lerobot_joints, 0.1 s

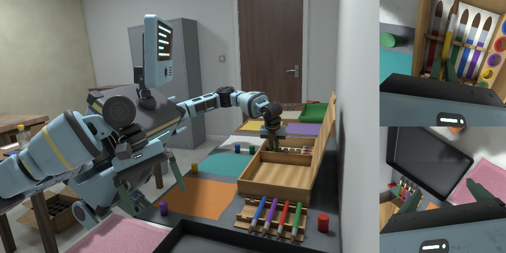R joints 150 81 -83 124 -82 100 -87, 435 -390 201, 33 0 -94, -72 -65 -25, 110. L joints 142 53 -112 93 -93 90 127, 563 398 42, 1 27 -96, 100 -2 0, 12. Torso joints 274. Base. Camera 759 -816 495, -45 86 -25, 89 44 -9
{"right_j1.pos": 150.1, "right_j2.pos": 81.1, "right_j3.pos": -83.4, "right_j4.pos": 123.9, "right_j5.pos": -82.5, "right_j6.pos": 99.5, "right_j7.pos": -87.2, "right_grip.pos": 100, "left_j1.pos": 142.3, "left_j2.pos": 53.3, "left_j3.pos": -112.0, "left_j4.pos": 93.1, "left_j5.pos": -92.8, "left_j6.pos": 90.4, "left_j7.pos": 126.7, "left_grip.pos": 11, "t1.pos": 273.6, "forward.pos": 0.0, "left.pos": 0.0, "turn_left.pos": 0.0}

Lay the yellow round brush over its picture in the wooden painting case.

{"right_j1.pos": 150.1, "right_j2.pos": 81.1, "right_j3.pos": -83.4, "right_j4.pos": 123.9, "right_j5.pos": -82.5, "right_j6.pos": 99.5, "right_j7.pos": -87.2, "right_grip.pos": 100, "left_j1.pos": 142.2, "left_j2.pos": 53.3, "left_j3.pos": -112.0, "left_j4.pos": 93.1, "left_j5.pos": -92.9, "left_j6.pos": 90.3, "left_j7.pos": 126.8, "left_grip.pos": 7, "t1.pos": 273.6, "forward.pos": 0.1, "left.pos": -0.1, "turn_left.pos": 0.0}
